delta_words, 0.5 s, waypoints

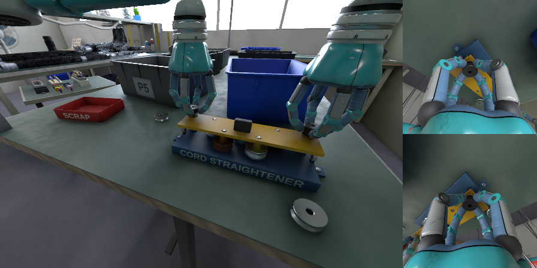R 195 130 226, -1 100 0, -31 0 -95, 21, tips 0 -17 122, 17 0 122, 0 17 122, -17 0 122. L -19 130 312, 1 100 -1, 27 1 96, 21, tips 0 17 122, 17 0 122, 0 -17 122, -17 0 122. Base. Head 22 32. Camera 212, 0 54 84, 100 0 0

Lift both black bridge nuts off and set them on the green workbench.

R right 1 up 4 away 1 ccw 38 close 15t500523485i469500478m500468477r531500478 L right 1 up 3 away 1 tipnear 1 ccw 38 close 15t500477486i470500479m500531478r530500479 B500500500
